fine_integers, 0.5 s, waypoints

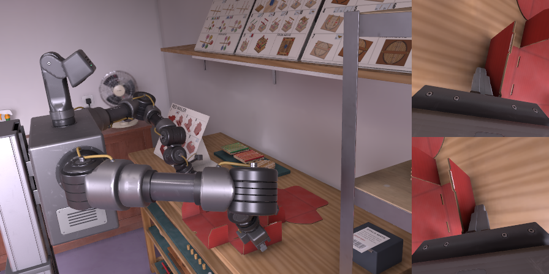R 542 -211 18, 43 20 -88, 4 -98 -20, 0. L 521 217 19, 44 -16 -89, 5 -98 20, 0. Base. Camera 38 -1128 720, 34 89 -30, 92 -38 -9
54238,-21114,1835,-28623,56,-6498,0,52094,21729,1854,28809,1438,6576,0,0,0,0

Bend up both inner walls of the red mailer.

53966,-18958,5966,-29047,-196,-6650,38,52078,19519,5944,29244,1308,6777,0,-20,0,-1
